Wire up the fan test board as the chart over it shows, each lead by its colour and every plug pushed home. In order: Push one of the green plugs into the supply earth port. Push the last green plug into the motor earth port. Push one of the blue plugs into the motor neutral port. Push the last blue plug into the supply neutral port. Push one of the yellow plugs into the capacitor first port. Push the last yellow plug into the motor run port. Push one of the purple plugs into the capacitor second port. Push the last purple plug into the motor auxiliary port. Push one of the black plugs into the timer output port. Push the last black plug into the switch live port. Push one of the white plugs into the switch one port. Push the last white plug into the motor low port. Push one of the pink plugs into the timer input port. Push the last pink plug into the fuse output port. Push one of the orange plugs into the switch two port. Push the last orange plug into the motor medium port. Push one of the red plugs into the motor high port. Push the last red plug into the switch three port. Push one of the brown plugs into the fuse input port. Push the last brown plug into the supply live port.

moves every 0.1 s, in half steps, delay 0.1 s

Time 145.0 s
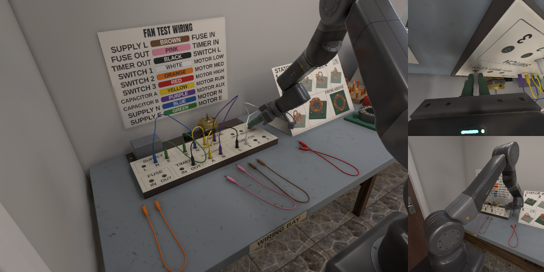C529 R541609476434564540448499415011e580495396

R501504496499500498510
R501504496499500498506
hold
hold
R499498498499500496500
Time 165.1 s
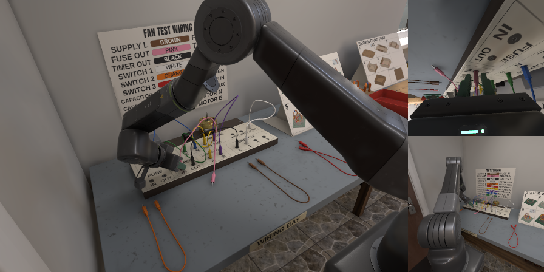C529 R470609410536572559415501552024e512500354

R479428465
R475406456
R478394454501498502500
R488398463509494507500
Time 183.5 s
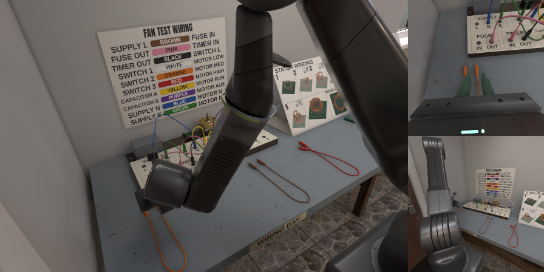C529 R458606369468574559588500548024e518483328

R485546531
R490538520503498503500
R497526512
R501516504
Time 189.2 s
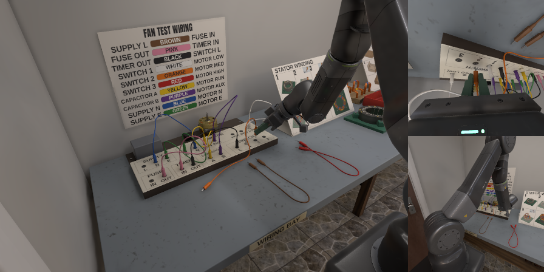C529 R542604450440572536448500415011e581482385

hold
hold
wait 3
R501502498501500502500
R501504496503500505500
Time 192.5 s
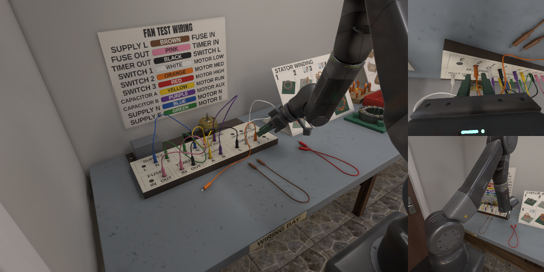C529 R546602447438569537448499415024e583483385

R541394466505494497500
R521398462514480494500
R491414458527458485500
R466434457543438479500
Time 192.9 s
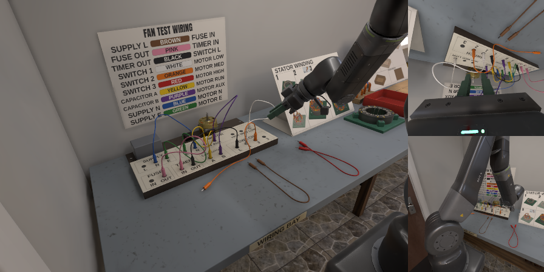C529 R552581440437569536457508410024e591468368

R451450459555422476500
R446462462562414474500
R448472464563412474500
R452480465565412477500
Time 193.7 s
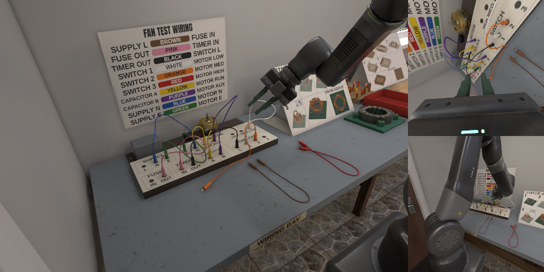C529 R532569425429570512566571474024e587462356

R458512471561408490500
R459520470560406494500
R457526469557404497500
R457534469553404503500
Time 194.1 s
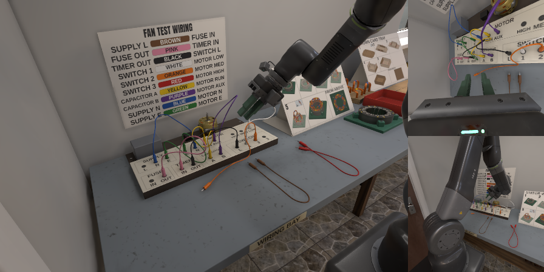C529 R523572419431573495560561552024e583464360

R457540469552402507500
R455548467549402510500
R452556465546402513500
R450566465541402516500
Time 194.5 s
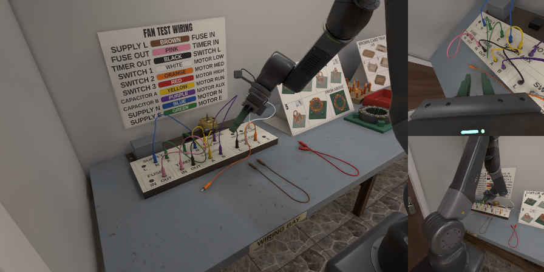C529 R513582412439575475501533595024e576471369

R448574462534404518500
R452572465526416518500
R459564470518434518500
R470548475513454514500
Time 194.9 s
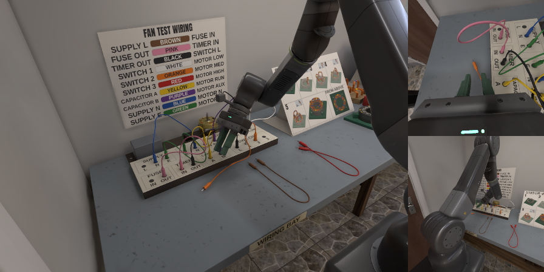C529 R502598405452576456439507579024e565482380

R482532482508472509500
R491516489503484503500
hold
hold
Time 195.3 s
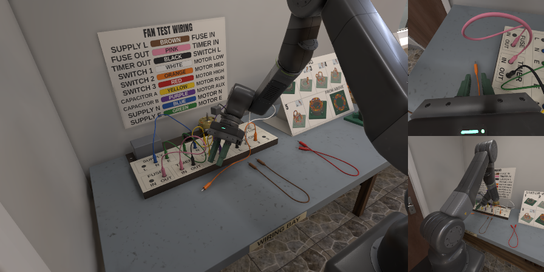C529 R499604402458576450424500565024e558488385

hold
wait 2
R502500501
hold
hold
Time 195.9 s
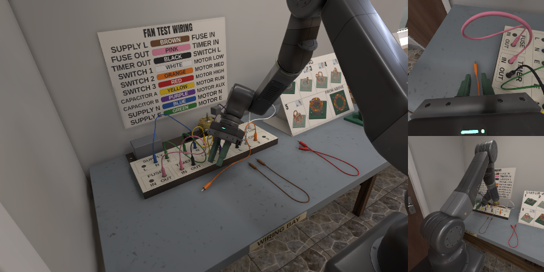C529 R499604402458576450424500565024e558489385

hold
R493512488
R483526479502498501500
R475542470502496501500
R472548467500496500500
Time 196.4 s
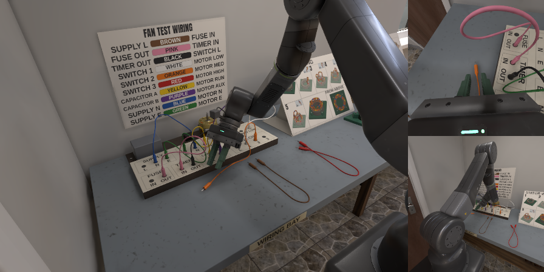C529 R497607400458576450424500565024e556490385

R477546471500496500500
R485538479
R493526488
R496514493
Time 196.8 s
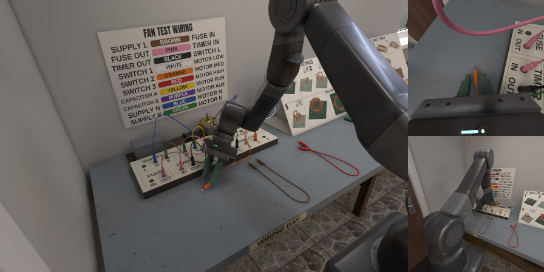C529 R492617395459576449422500563024e550496387

R499506496
hold
hold
R502498501500500500476
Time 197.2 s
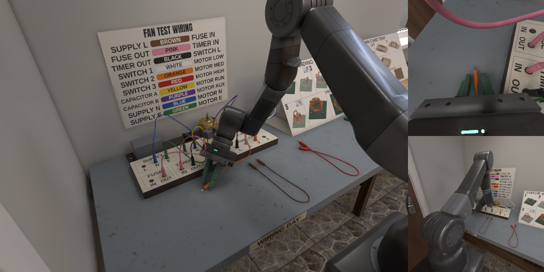C529 R492619394459576449422500563024e549497388

hold
hold
hold
hold
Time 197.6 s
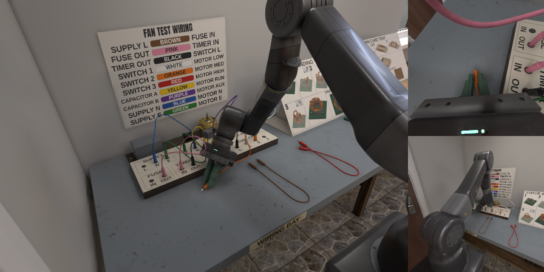C529 R492619394459576449422500563011e549497388

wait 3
R502478499
R502454501
R507424504500504500500
R512402510499512498500
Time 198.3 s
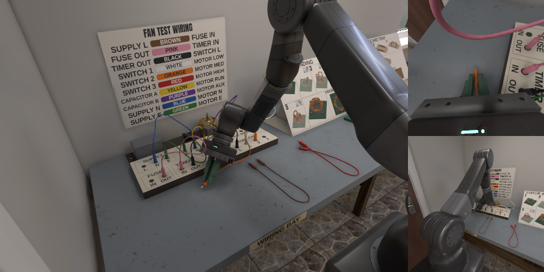C529 R492614394459576449422500563010e550494386

R526388520494530492500
R538388526489548488500
R549392533484568485500
R552396538478580483500
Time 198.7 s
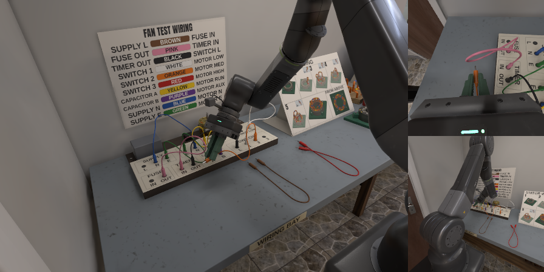C529 R497592398453576456438507578010e561479375

R551404540469588483500
R551414541465594486500
R546428542458596488500
R544438544453596491500
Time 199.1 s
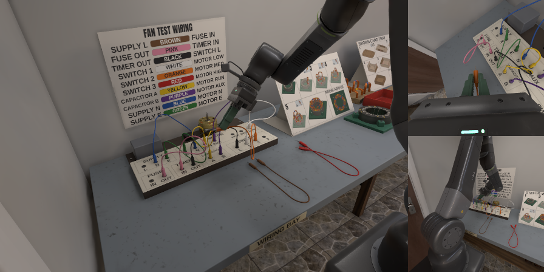C529 R508571407440576475498530595010e575466361

R539452546448596493500
R536464548445594497500
R535476552441592502500
R535484554439590503500
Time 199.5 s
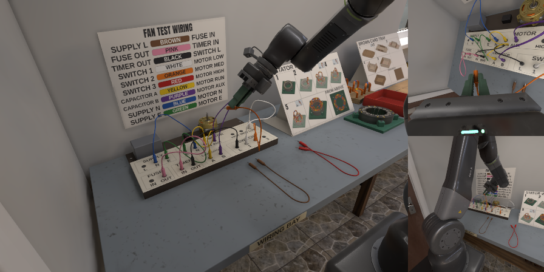C529 R517561417432573493558559556010e581462354

R532496557434588506500
R529506560433586508500
R528518564432586512500
R526528568432584514500
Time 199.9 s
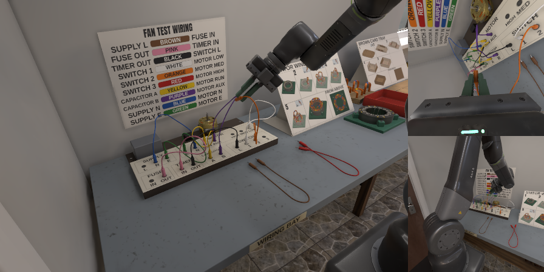C529 R524560430428569505567571479010e584463358

R527542574430580513500
R525550580429578515500
R524562584433576516500
R523570586437570515500
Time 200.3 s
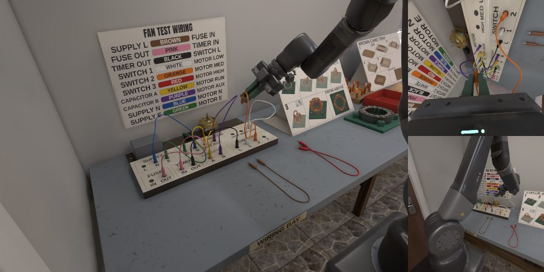C529 R529568446427567513527547416010e586470370

R521578587444562515500
R518584582454552514500
R506584558471536508500
R495580534484520504500
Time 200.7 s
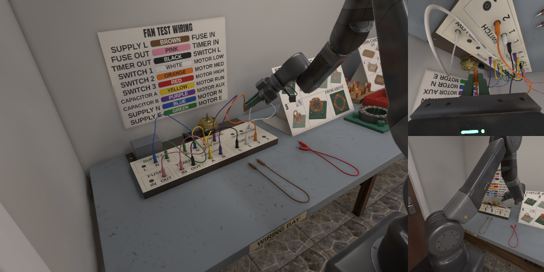C529 R534585465427565519481507402010e587485388

R485570515
R484558506499502502500
R487538501500502500500
R492522498
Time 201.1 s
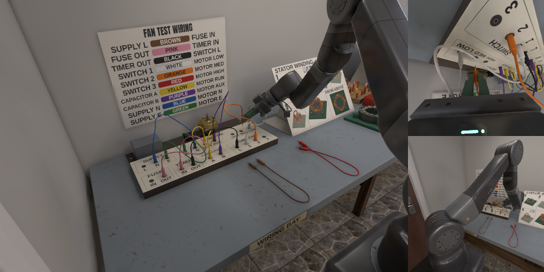C529 R532601470427565521472500404010e584496397

R497508497
hold
hold
hold
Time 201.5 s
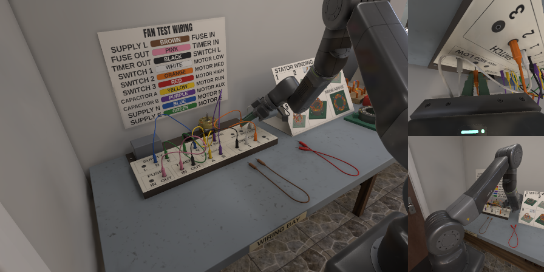C529 R531604471428566521471500404010e583497398

hold
R499498498
hold
R497498497
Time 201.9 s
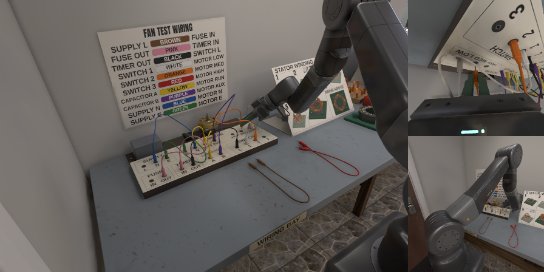C529 R531604471428566521471500404010e583497398

hold
hold
R501498498
hold
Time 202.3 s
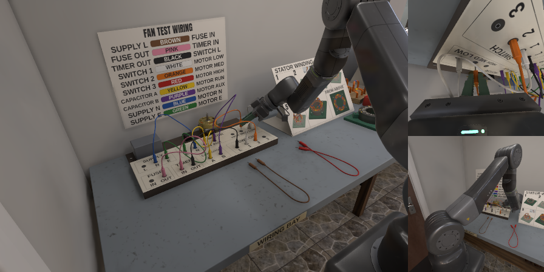C529 R530604470428566521471500404010e583497398

hold
hold
hold
hold
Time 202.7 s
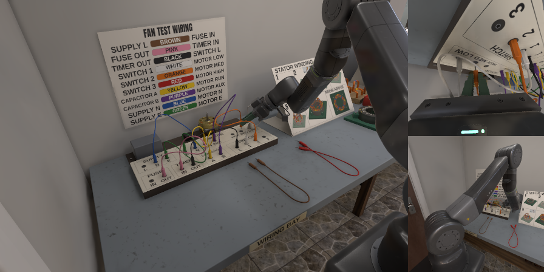C529 R531604471428566521471500404010e583497398

hold
hold
hold
R501504496501500502500
R501508496
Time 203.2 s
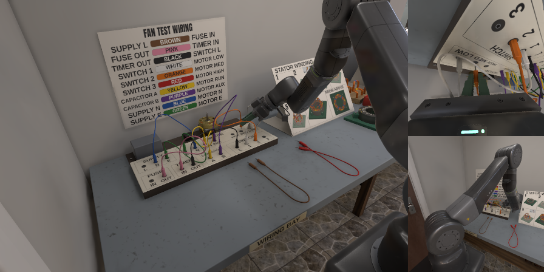C529 R531604471428566521471500404010e583497398

R499514498501500502500
R499514498
R499510498
hold
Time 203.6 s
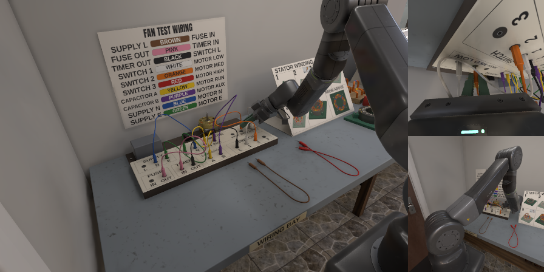C529 R531606470426564522471500404010e583499400

hold
hold
R499508498
R499516498
R499522498499500498500
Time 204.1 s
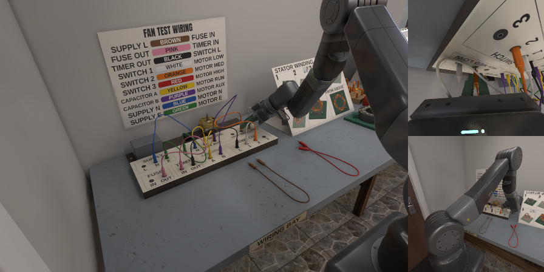C529 R531607470426564522471500404010e583500400

R497522497499500496500
R497520497
hold
R499504498
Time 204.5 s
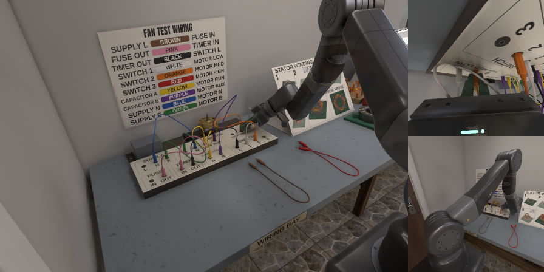C529 R531609470426564522471501404010e582502401

R501498496500500500500
hold
hold
R501498496498500499514
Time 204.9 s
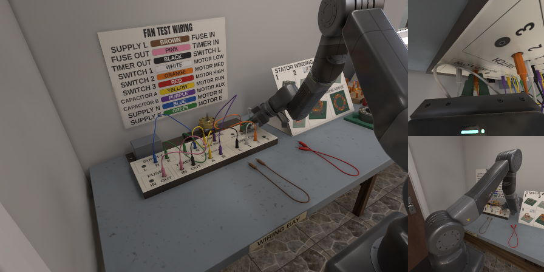C529 R531609470426564522471500404010e582501401

hold
hold
hold
R501496498
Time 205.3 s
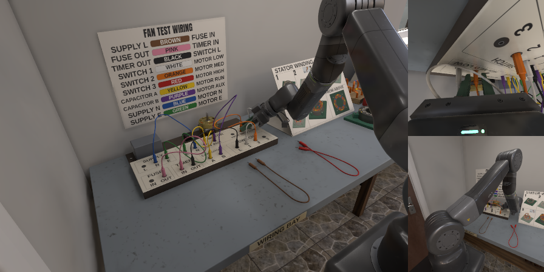C529 R531609470426564522471500404024e583501401

R507484498
R516466494
R530440490
R544416485502498501500
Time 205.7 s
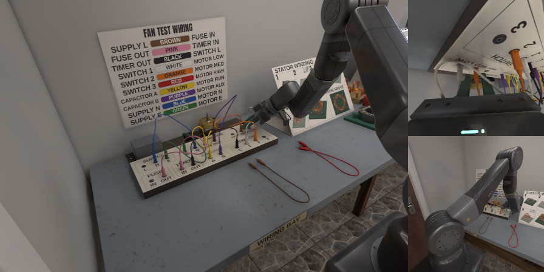C529 R533605470426564522471500404024e586496398

R554400480504498499500
R557398477507494498500
R559416469521484491500
R562440464539472486500
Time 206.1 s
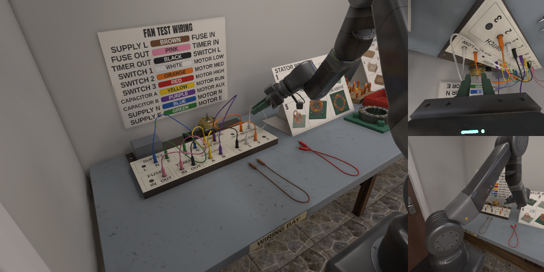C529 R545584466427564523474505403024e594482385

R559462461553462482500
R553478459563454476500
R546488461568450474500
R545494465568450472500
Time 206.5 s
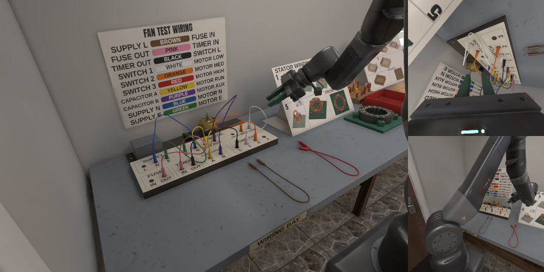C529 R556577459428564527501540408024e598476378

R542500468567450469500
R540504468565448469500
R540510470564446466500
R540514470564448466500
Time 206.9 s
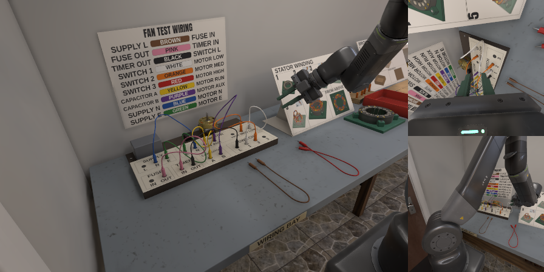C529 R566577452431564533542573446024e601472372

R538518469562448466500
R538522469560446463500
R540528470558446463500
R540532470556446464500
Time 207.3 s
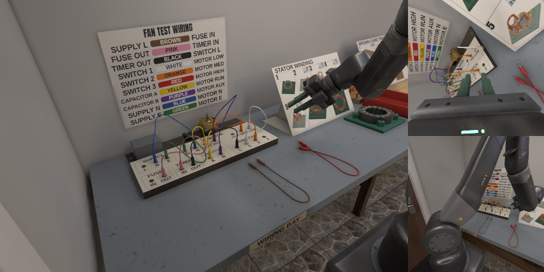C529 R574581446434566536572570504024e605471370

R542540468554446463500
R545546465552446463500
R548554464550450464500
R548560464543454466500
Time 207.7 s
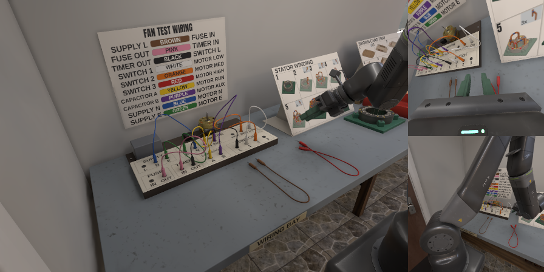C529 R585591438438568538572532561024e612474372

R543556466533460472500
R535548471524470480500
R525534478516480488500
R515522485509488492500
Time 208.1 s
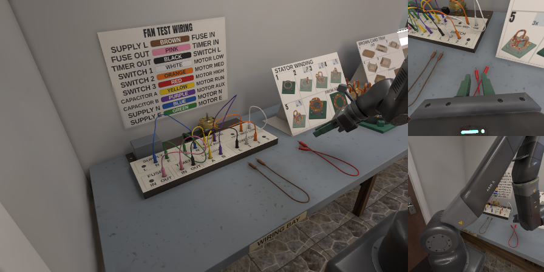C529 R593602433440570538558505581024e618478375

R507510491
hold
hold
hold
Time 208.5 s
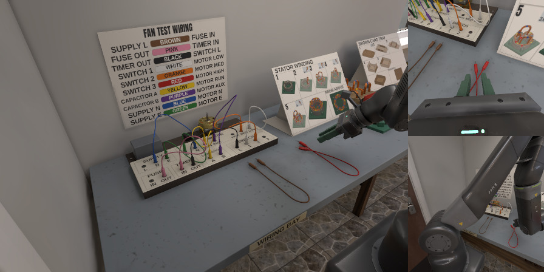C529 R595605431440571538554500584024e620479376

R488510507500500500496
R473522515
R461536520501500502500
R457544521
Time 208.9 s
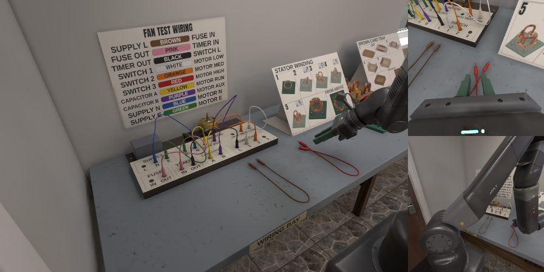C529 R592608433440571538554500584024e618481379

R463544519
R474536511502498501500
R486526504
R494516500500500500480
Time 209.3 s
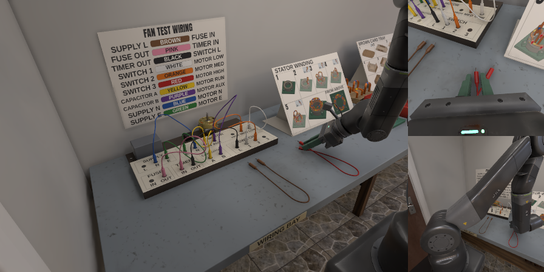C529 R585617437439569538553501585020e614489389

R499506502
hold
hold
R502482501
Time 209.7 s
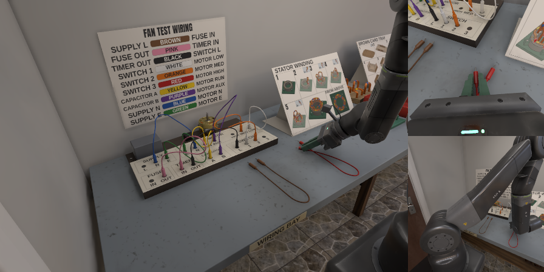C529 R585618437438569538553501585011e613491391

R502458501
R498426499502502499500
R494406500502506499500
R477398508501518498500
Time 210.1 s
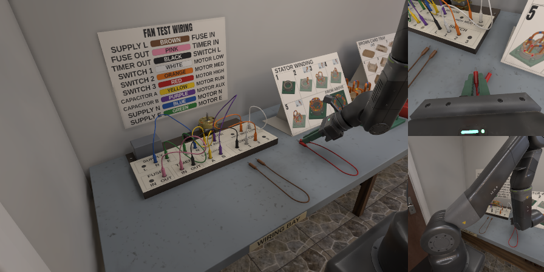C529 R585605438440570540555499584011e611480381

R460400518501530498500
R445406524501542502500
R442414527500552506500
R442424527495558511500
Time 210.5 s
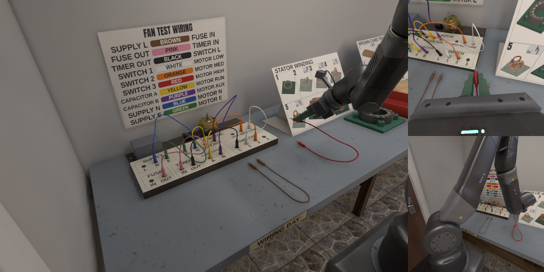C529 R575585443453569555577501564011e595467364

R445434526491562518500
R448444523486566527500
R448454521480570534500
R451466519476570539500
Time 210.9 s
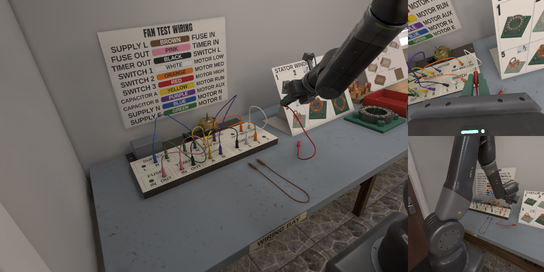C529 R564574448468568566595518526011e584462355

R455476518475566543500
R467488513478550533500
R479494507483530522500
R484498504486520519500
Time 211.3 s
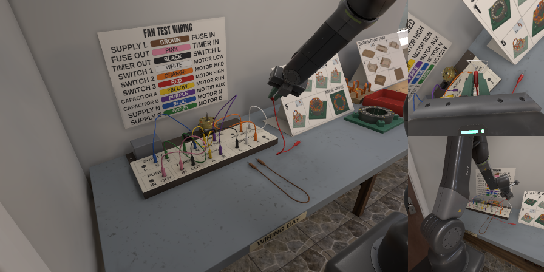C529 R556570451478572565588544481011e577461350

R486500504489518518500
R484500504487518517500
R487498502487520517500
R482500505483528524500
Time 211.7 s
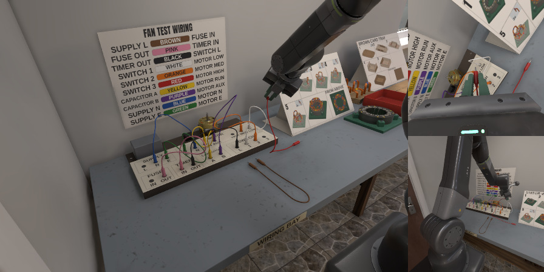C529 R553570453478575562578552465011e575461350

R470508512470546541500
R456516517455558556500
R447524518446560564500
R443530519444556565500
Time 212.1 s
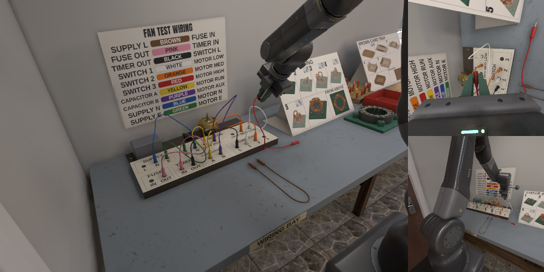C529 R544573456469582548532556424011e573465358

R440540520440552566500
R437548524438546565500
R438556526443538561500
R443564525452528551500
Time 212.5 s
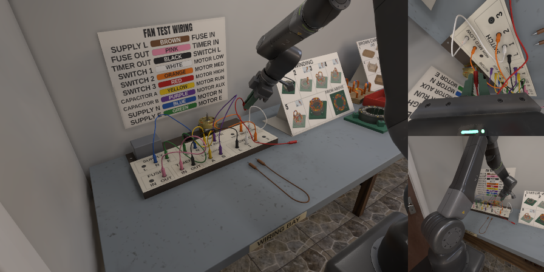C529 R532582461447580528486525404011e572472370

R455570518469518535500
R470570512484508518500
R480564505494502507500
R487552502
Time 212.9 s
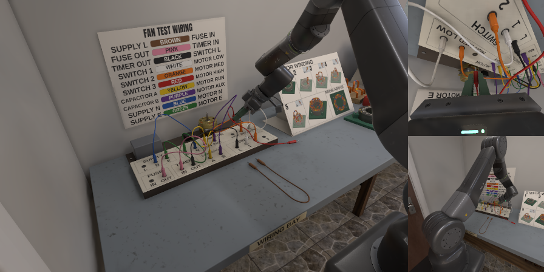C529 R522597465433572519472500404011e570486386

R492534500
R496518499
R499506498
hold
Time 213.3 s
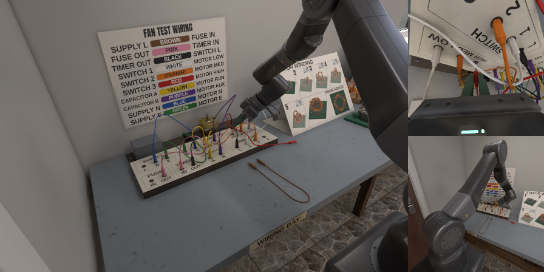C529 R521603465433572519472500404011e568491390

hold
R501500498500502500500
hold
hold
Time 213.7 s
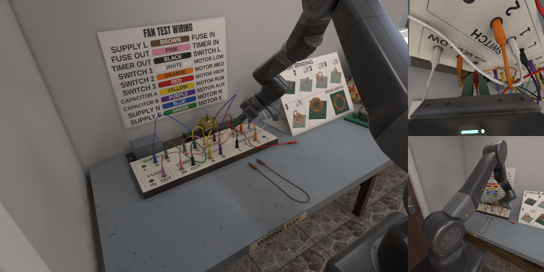C529 R521604465433572520471500404011e568491391

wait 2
R503502497
R505506495
R503510497501500502500
R501510498
